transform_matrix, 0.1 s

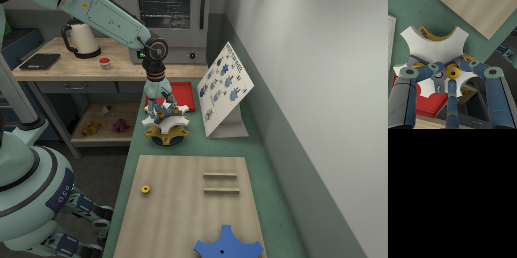R 422 235 150, 0 -1 -100, -100 -6 0, 35, tips 0 -26 146, 22 12 146, -22 12 146. Base. Camera 539 -347 631, 2 72 -70, 100 0 3
matrix: 0.056 -0.998 0.000 0.422 -0.998 -0.056 -0.006 0.235 0.006 0.001 -1.000 0.150; gripper: 0.035; thumb: 0.000 -0.026 0.146; index: 0.022 0.012 0.146; middle: -0.022 0.012 0.146
base: 0.000 0.000 0.000

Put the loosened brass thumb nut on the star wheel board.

matrix: 0.033 -0.999 0.000 0.422 -0.999 -0.033 -0.006 0.234 0.006 0.001 -1.000 0.150; gripper: 0.040; thumb: 0.000 -0.028 0.146; index: 0.025 0.014 0.147; middle: -0.024 0.013 0.147
